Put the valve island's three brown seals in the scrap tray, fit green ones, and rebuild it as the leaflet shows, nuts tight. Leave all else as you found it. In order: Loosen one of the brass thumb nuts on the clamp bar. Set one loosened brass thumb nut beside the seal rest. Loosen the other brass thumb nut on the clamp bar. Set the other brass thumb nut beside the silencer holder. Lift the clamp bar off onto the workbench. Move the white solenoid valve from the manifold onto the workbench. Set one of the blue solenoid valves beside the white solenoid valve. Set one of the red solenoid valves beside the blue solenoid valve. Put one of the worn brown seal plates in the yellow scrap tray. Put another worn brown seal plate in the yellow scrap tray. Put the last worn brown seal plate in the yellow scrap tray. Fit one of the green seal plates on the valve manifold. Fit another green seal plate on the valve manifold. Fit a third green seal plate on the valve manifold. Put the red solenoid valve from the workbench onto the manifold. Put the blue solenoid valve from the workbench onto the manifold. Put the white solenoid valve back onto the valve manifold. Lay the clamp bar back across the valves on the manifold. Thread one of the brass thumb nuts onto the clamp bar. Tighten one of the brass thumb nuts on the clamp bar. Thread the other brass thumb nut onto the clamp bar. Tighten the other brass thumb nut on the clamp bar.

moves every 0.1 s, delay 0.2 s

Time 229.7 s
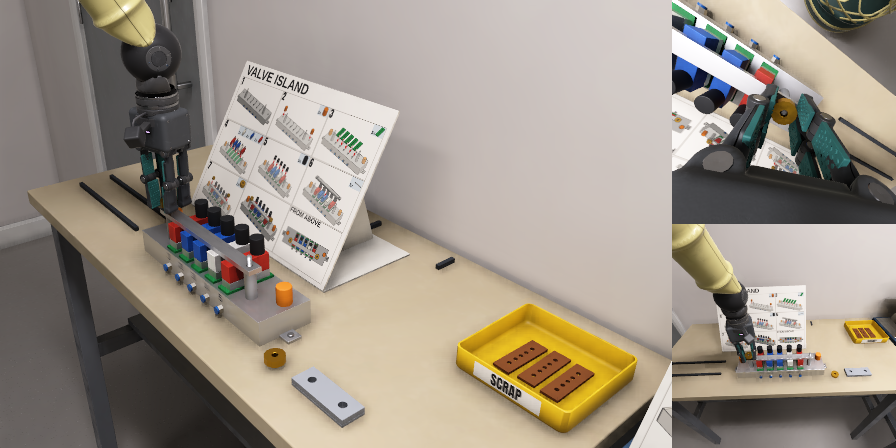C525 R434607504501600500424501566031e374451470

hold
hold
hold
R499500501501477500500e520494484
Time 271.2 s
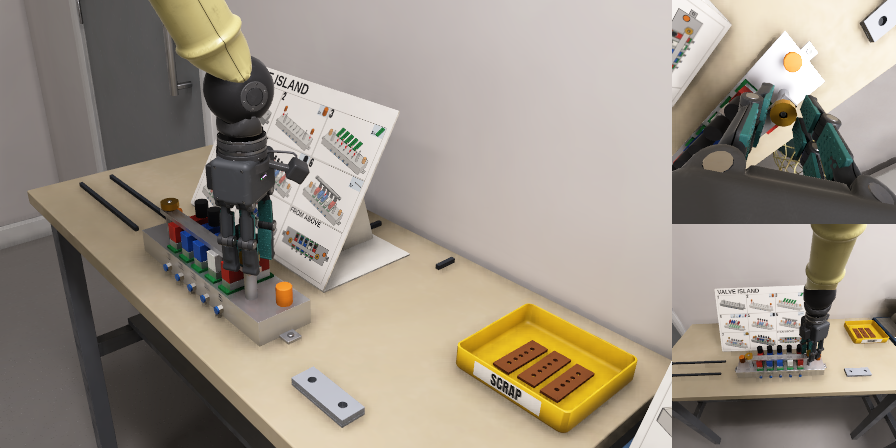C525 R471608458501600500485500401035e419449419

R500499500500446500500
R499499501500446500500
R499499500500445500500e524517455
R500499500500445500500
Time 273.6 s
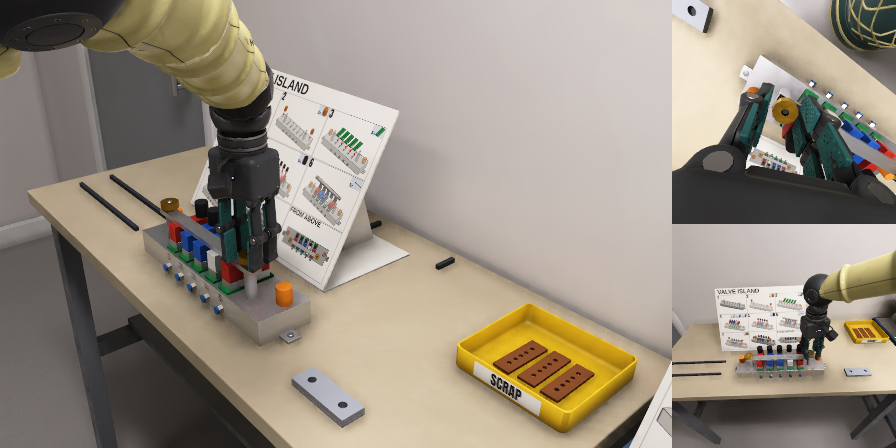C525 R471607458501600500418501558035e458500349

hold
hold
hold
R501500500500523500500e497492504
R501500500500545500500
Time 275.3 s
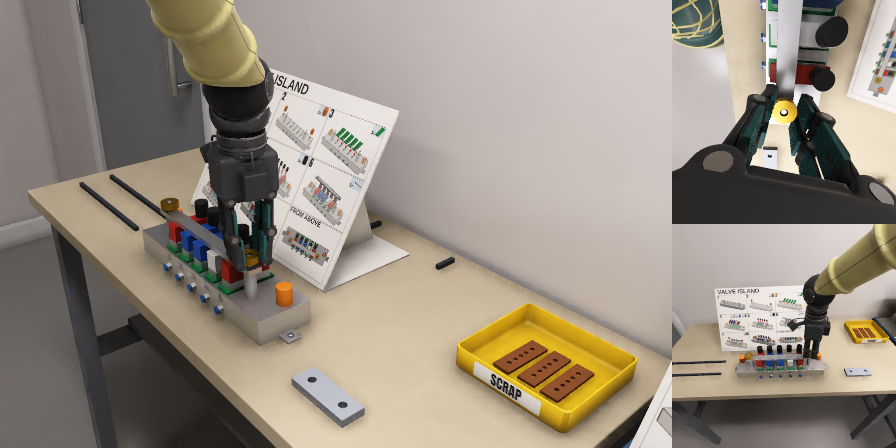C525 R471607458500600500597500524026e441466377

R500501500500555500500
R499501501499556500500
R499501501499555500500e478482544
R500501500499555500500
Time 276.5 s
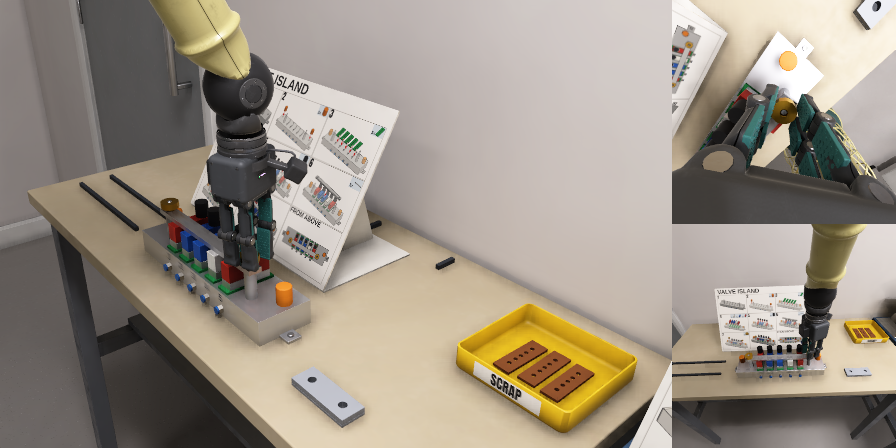C525 R471607458500600501436501423026e414448429

R500502499499555500500e482505542
R500503499499555500500
R500503499499555500500
R500503499498555501500e480513546
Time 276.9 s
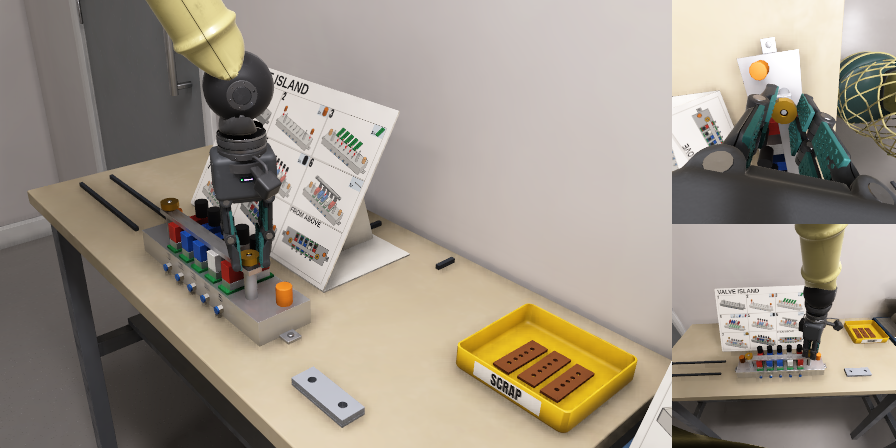C525 R471607458501600501400501495026e405449446

R500503499498555501500
R500503499499555500500
R500503499499556500500
R500503498499554500515
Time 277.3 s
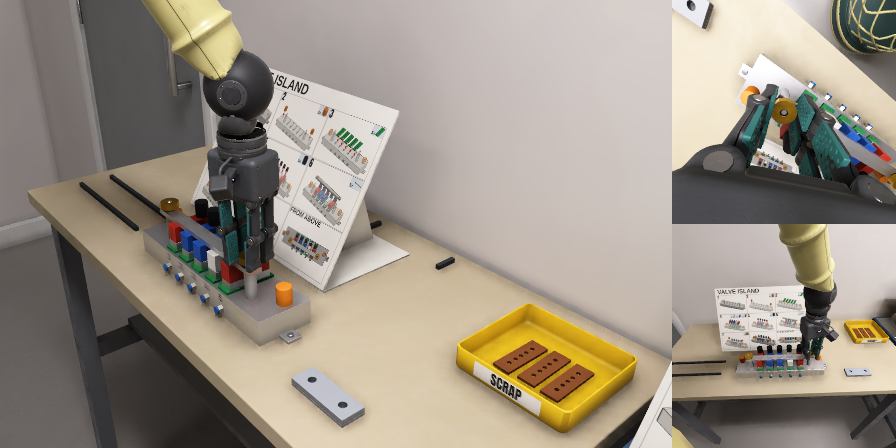C525 R471607458501600501429500570026e397455465

R500503499499537500509
hold
R500501499499502500500
R499500500
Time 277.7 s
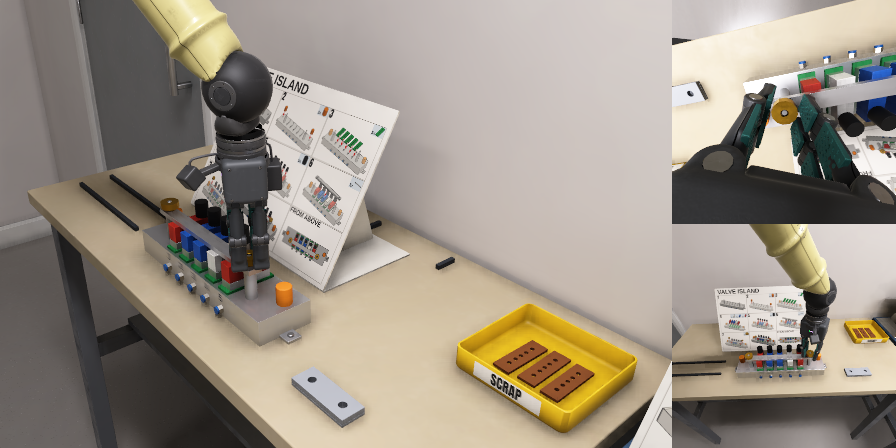C525 R471607458501600500485500599035e391462478

hold
hold
hold
hold
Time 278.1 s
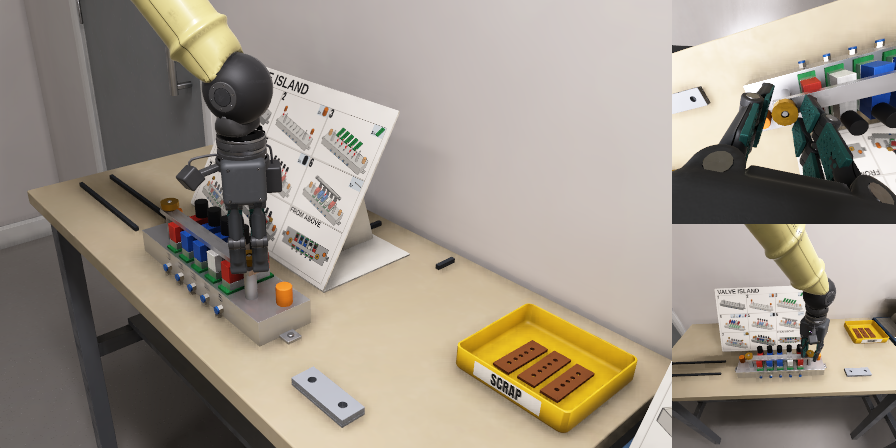C525 R471607458501600500485501599035e391462479

R500500500
R500500500500492500500
R500499499500470501500e512485474
R500499499500452501500
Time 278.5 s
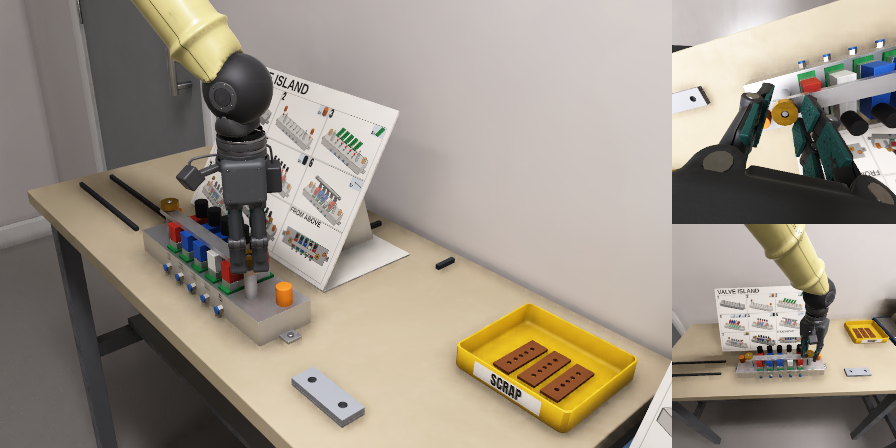C525 R471607458501600499483501599035e391461478

R500499500501446500500
R499500501501445500500
R499499501500445500500
R500499501500445500500
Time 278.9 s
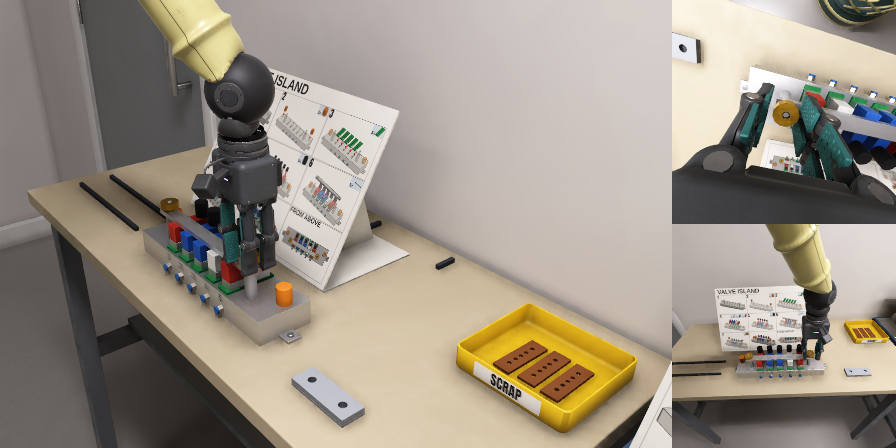C525 R471607458501600500424501565035e400453460

R500499500501445500500e521489456
R500500500501445500500
R500500500500445500500e521494458
R499500501500445500500
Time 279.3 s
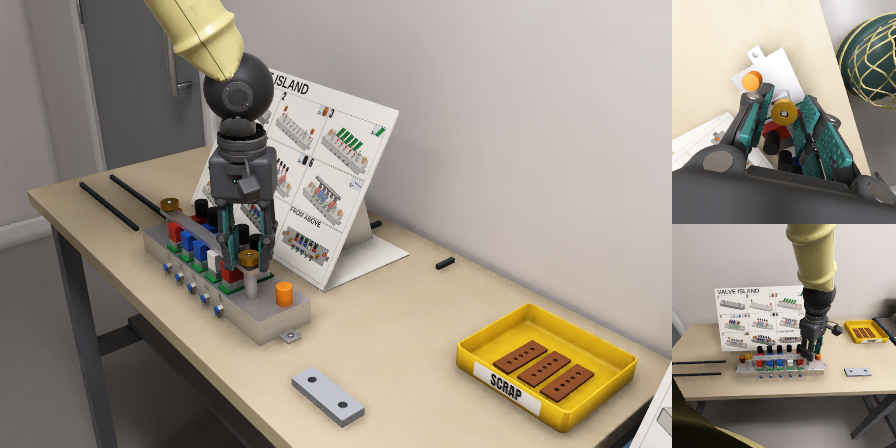C525 R471607458501600500401501487035e408448442

R499499501500446500500
R499499500500446500500
R500499500500445500500
R500500500500445500500e521505458
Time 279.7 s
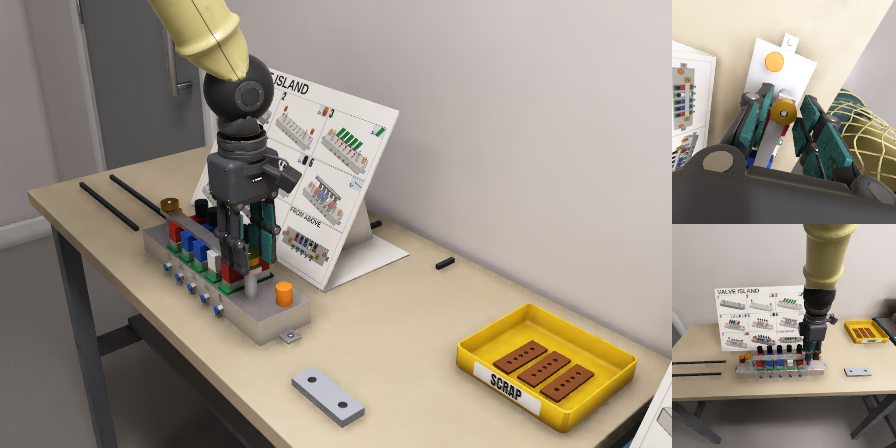C525 R471607458501600500443500418035e416448425

R500500500500445500500
R500499500500445500500
R499499500500446500500
R499499501500445500500
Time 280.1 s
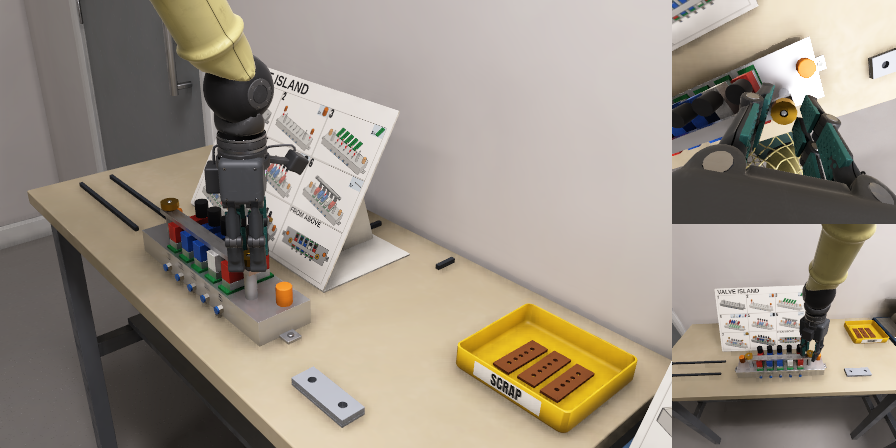C525 R471607458501600500523499403035e425451408

R500500500500445500500e525518455
R500500500500445500500
R500500500500446500500
R499499501500445500500e524527458
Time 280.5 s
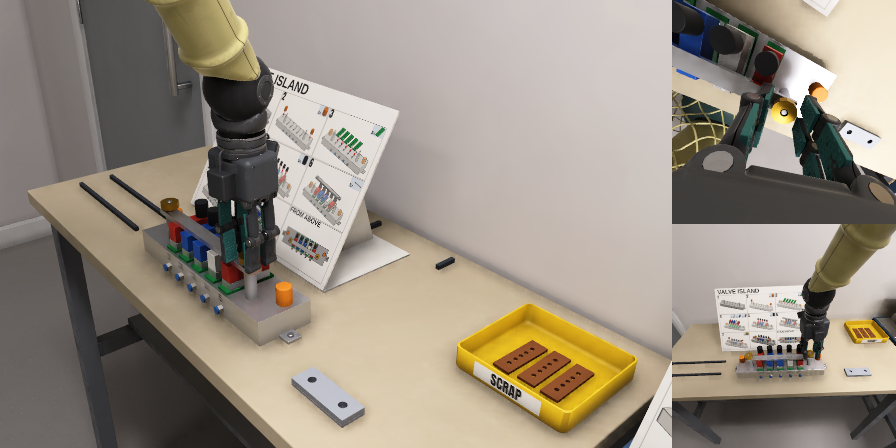C525 R471607458501600499587499451035e435458389

R499499501500445500500
R500500500500445500500
R500500500500445500500e521531466
R499500501500445500500
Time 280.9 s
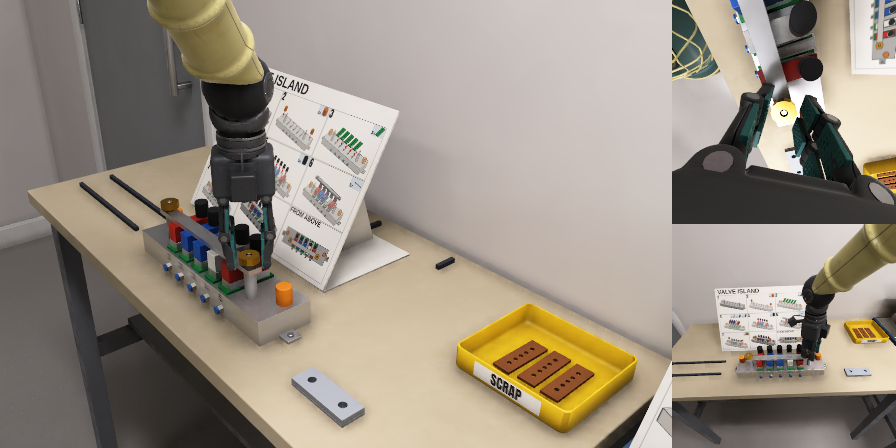C525 R471607458501600499595500532035e444470372

R500500500500445500500e517532472
R500500500500445500500
R500500500500445500500e514530477
R499499501500446500500
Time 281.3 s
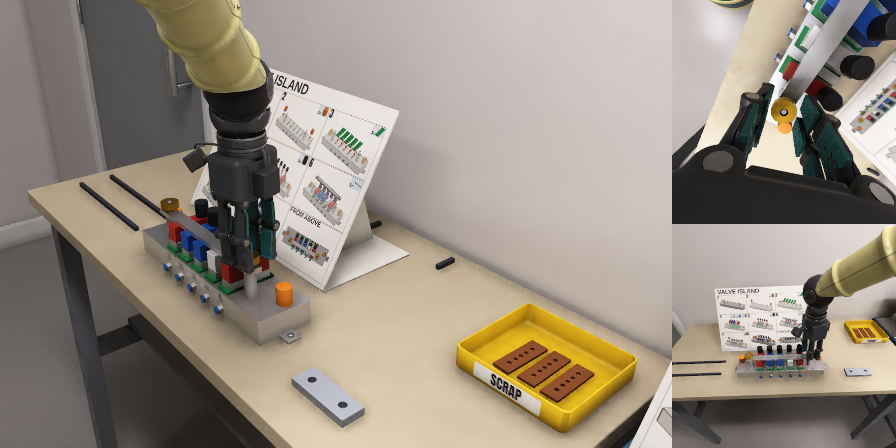C525 R471607458501600499540500592035e452484359

R499500501500447500500e511526483
R499500500500447500500
R500500500500448500500e509524486
R500499501500453499500
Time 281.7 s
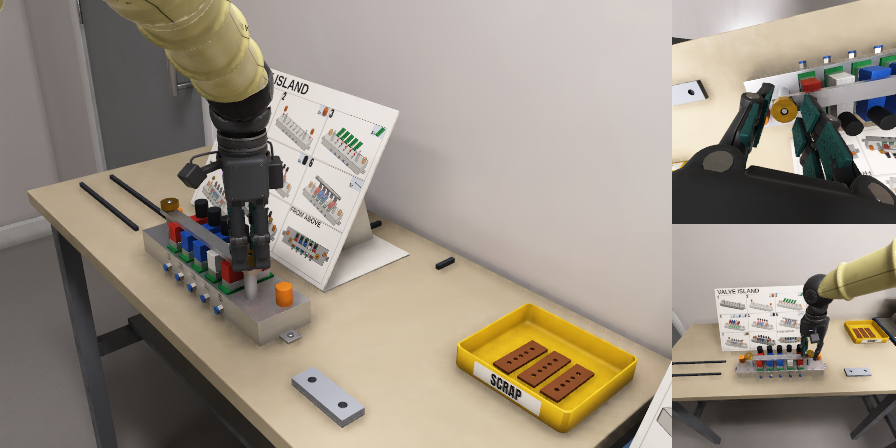C525 R471607458501600500461501592035e457495352

R500500500500472499500
R499500500500491500500
hold
R499499501500500500465
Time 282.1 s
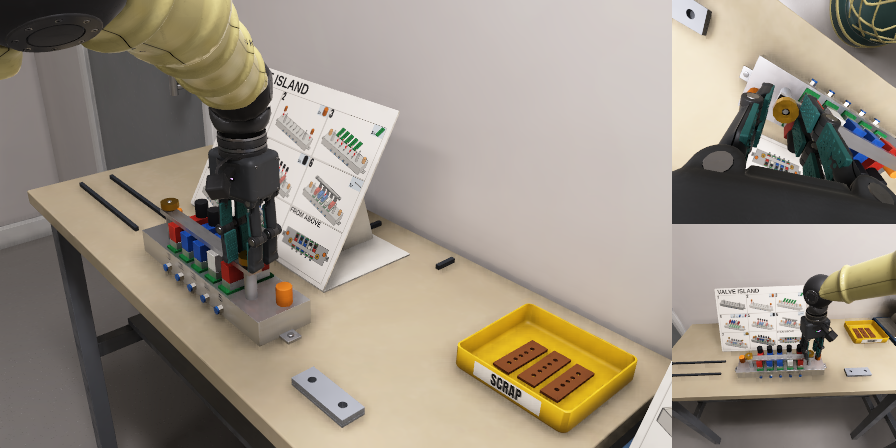C525 R472607458501600500419501558035e458500349

hold
hold
hold
hold
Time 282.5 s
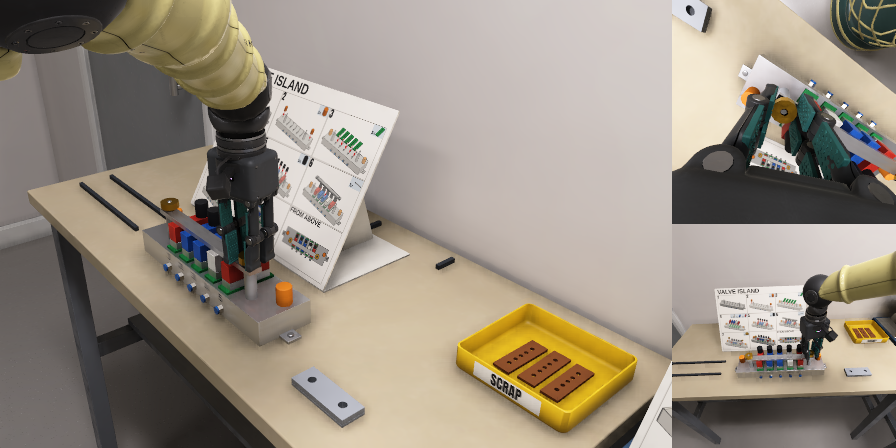C525 R471607458501600500418501558026e458500349

hold
R501500500500522500500e498494503
R500500500500544500500
R500500500500552500500e492478512
R500500500500553500500
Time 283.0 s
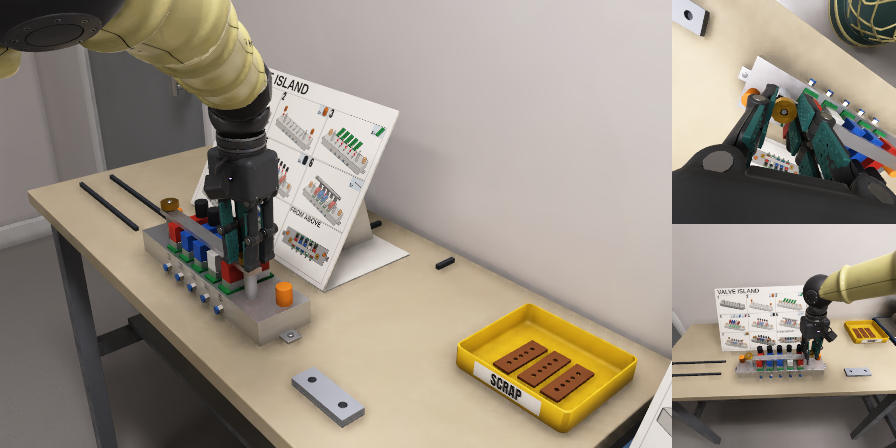C525 R471607458501600500433500574026e457497351

R500500500500554500500e490475516
R500500500500555500500
R500500500500555500500e488473521
R500500500499555500500
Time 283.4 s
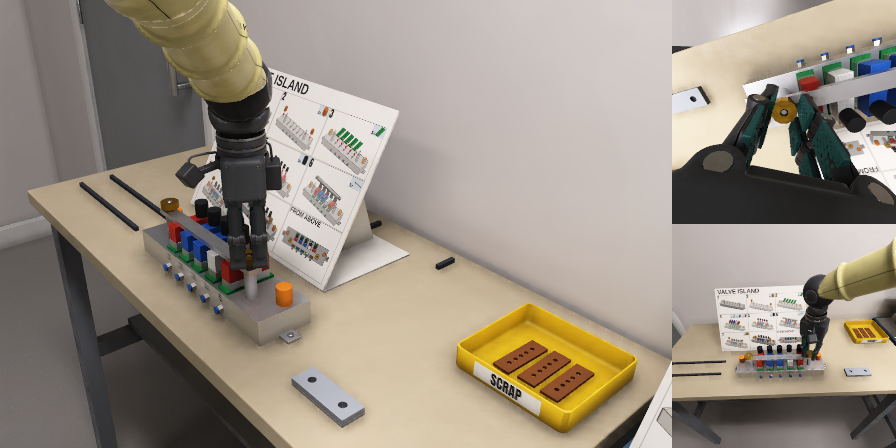C525 R471607458501600500507500600026e453486357

R500500500499555501500e484471527
R500501500499555501500
R500501500499555500500e482469533
R500501501499555500500
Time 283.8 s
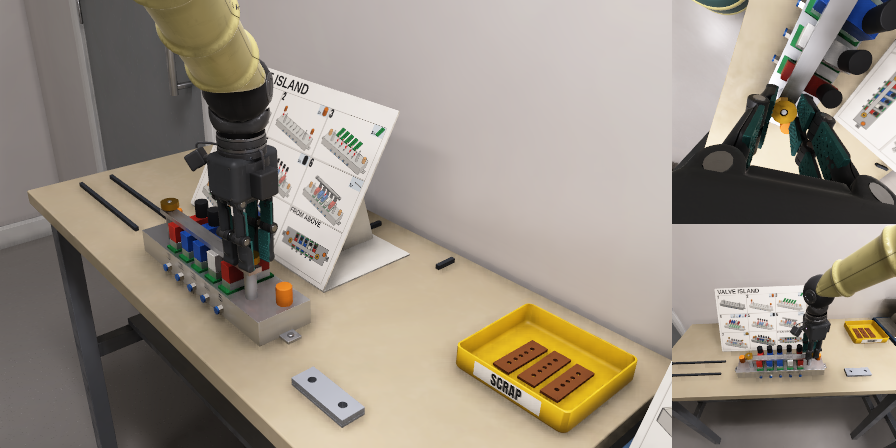C525 R471607458500600500579500561026e446474368

R500501501499555500500e479470540
R500501501499555500500
R500501501499556500500e477474544
R500501501499556500500
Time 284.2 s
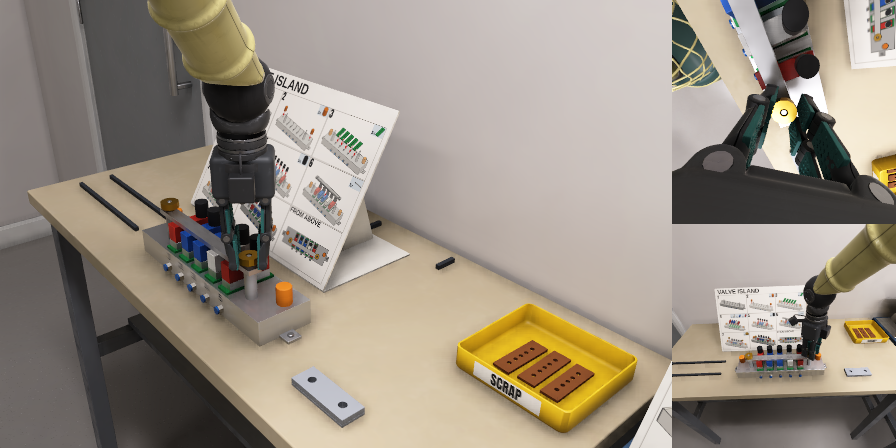C525 R471607458500600500599500483026e438461384

R499501501499555500500
R499501501499555500500
R499501501499555501500e478487543
R499502500499555501500
